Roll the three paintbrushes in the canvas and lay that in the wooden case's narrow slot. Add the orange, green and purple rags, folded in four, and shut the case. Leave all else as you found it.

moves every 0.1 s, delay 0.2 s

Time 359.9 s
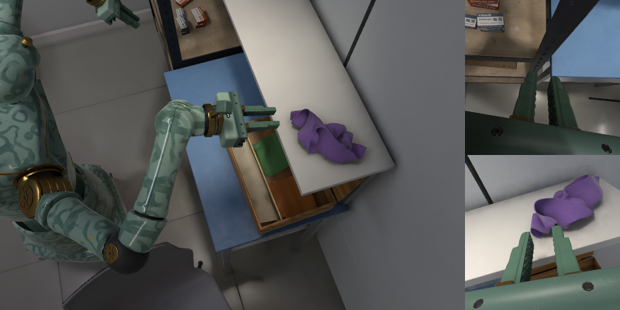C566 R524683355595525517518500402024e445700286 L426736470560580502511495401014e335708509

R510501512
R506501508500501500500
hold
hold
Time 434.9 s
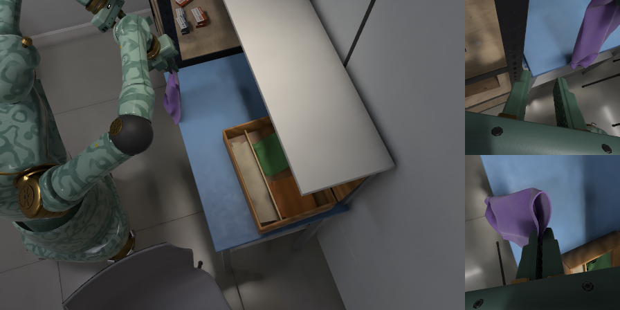C566 R457738426537592514586461532003e445685347 L425740461567571478470498404028e329716510

R485486495 L500503491499510497500
R485486494500500502500 L501504489498510497500
R484487495 L502505489498509497500
R485486495499500502500 L502505489498509497503
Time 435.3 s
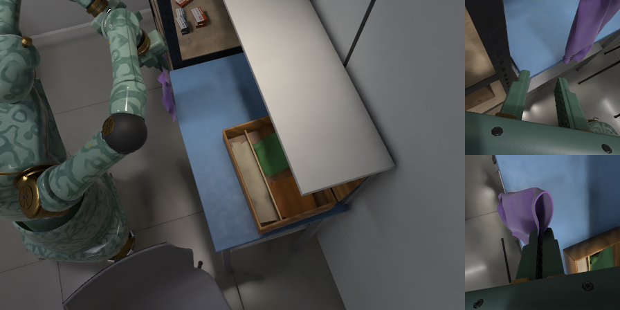C566 R450732424535593513587463532003e442682346 L425742457566568468456500410031e328718511

R485486495 L502504488497510497500
R485487495 L501504488497510497500
R488490496500500501500 L501504489498509497500
R492492497499500502500 L501504489498509497503
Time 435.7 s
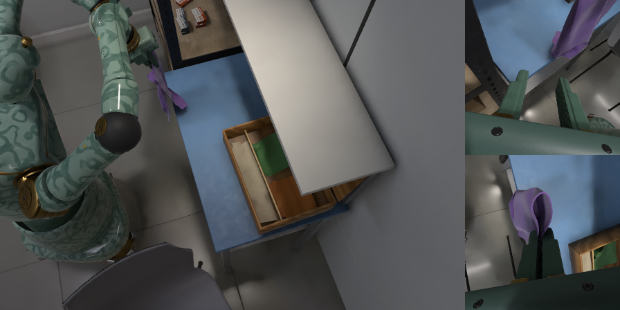C566 R444727422533594512588465532003e440678345 L426744453563564456444499417034e329720511

R494493498 L502505489497509497500
R494493498499500501500 L502505489497510497500
R494493498 L501504488498510497500
R494493497500500502500 L501504488498510497503
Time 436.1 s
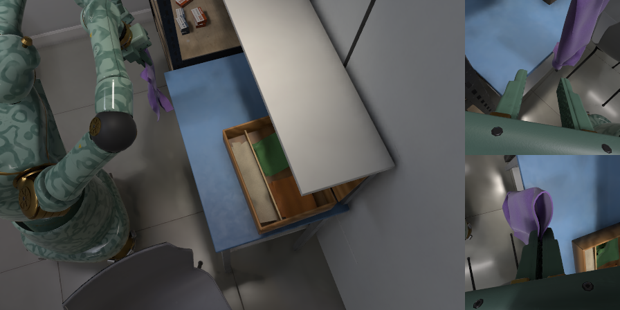C566 R440723421531594511588467533003e438676344 L427746448559560446433499425037e331722511

R494494497500500502500 L501505489498509497500
R495494498 L501504490497509497500
R496496499 L500502493
L500501497499502499500
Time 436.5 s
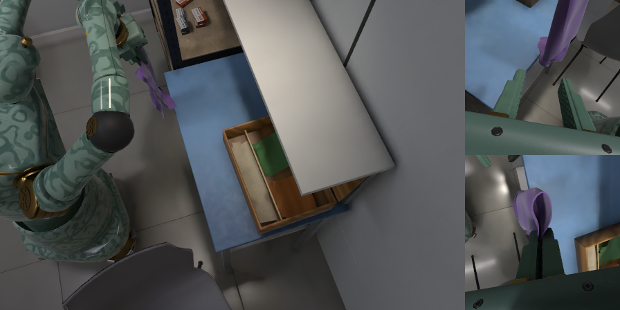C566 R438721420529595511589469533003e437675344 L427748443553555436423499436040e334725511

hold
hold
hold
L499499500
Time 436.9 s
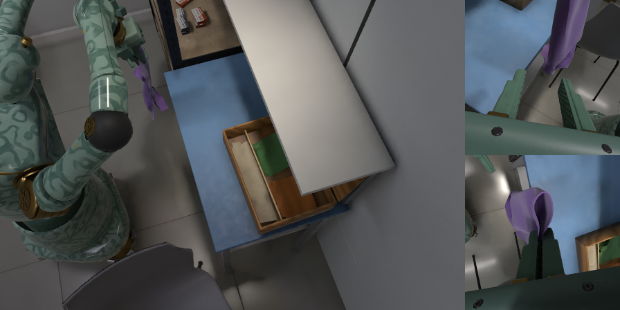C566 R437720420529595511589469533003e436674344 L428749442551553432420500440040e335727511

hold
hold
hold
hold
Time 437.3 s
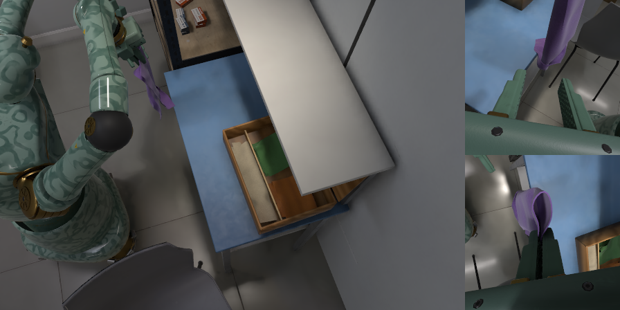C566 R437720420529595511589469533003e436675344 L428749442551553432420500440040e335727511

hold
hold
hold
hold
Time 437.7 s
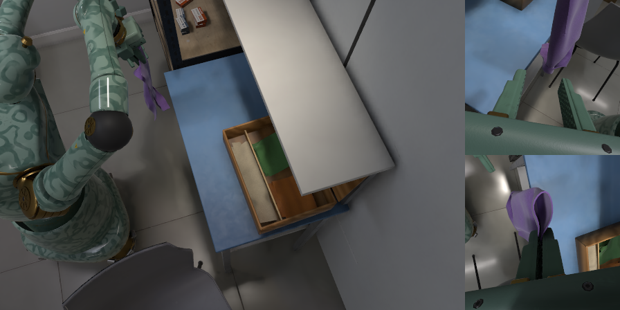C566 R437720420529595511589469533003e436675344 L428749442551553432420500440040e335727511

hold
hold
hold
hold
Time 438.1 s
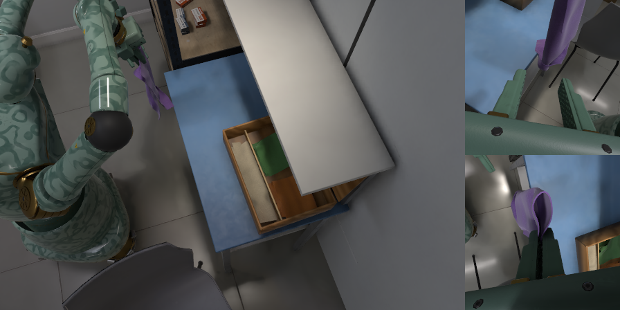C566 R437720420529595511589469533003e436675344 L428749442551553432420500440040e335727511

hold
hold
hold
hold
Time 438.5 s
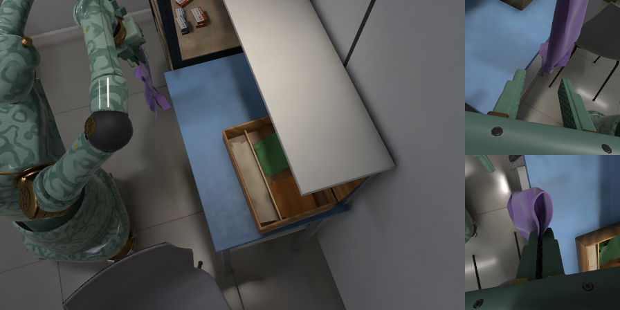C566 R437720420529595511589469533003e436675344 L428749442551553432420500440040e335727511

hold
hold
hold
hold
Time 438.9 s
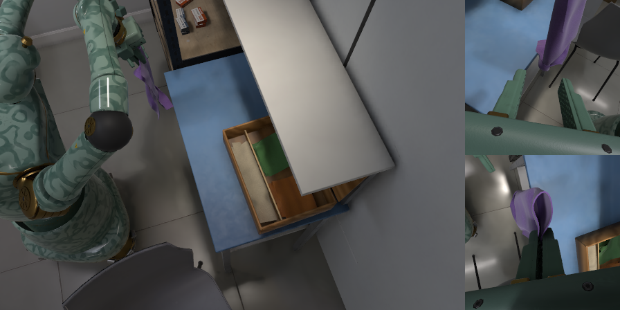C566 R437720420529595511589469533003e436675344 L428749442551553432420500440040e335727511

hold
hold
hold
L502501493499502499500
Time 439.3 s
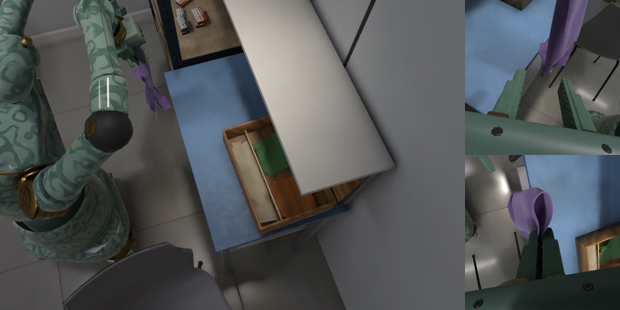C566 R437720420529595511589469533003e436675344 L428749442551553432420500440040e335727511

L505503487498505498503
L506505484498506498500
L506505484498505498500
L505504484497505498500
